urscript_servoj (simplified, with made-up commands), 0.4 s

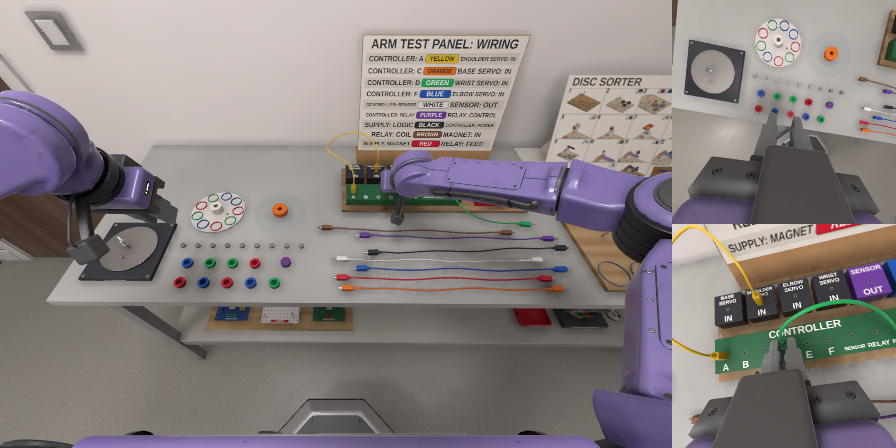R joints 105 34 60 92 -104 -58 92, 667 -154 74, 64 0 -76, -1 -100 0, 11. L joints 170 76 35 132 -49 -101 80, 421 291 245, 37 0 -93, 0 -100 0, 21. Torso joints 684. Head 0 52. Camera 125 0 594, 62 0 -78, 0 -100 0
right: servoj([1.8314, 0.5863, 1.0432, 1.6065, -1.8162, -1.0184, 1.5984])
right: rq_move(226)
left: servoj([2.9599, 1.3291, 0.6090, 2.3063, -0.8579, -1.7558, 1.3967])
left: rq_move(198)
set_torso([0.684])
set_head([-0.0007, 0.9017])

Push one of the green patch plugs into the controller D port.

right: servoj([1.8086, 0.5758, 1.0332, 1.5902, -1.8390, -0.9969, 1.6053])
right: rq_move(255)
left: servoj([2.9546, 1.3234, 0.6100, 2.3016, -0.8593, -1.7496, 1.3925])
